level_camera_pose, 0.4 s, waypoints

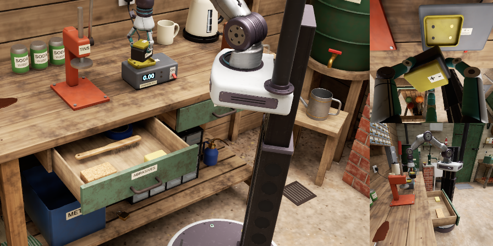R -91 821 1809, 1 100 0, 100 -1 9, 57, tips 0 -37 123, 29 17 122, -31 18 123. Camera 1865, 4 54 84, 100 -8 0
R477705702501600500600499509057t500500500i500500500m500500500

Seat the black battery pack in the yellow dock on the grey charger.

R478707717500600499595499469043t500527491i469482484m532477482
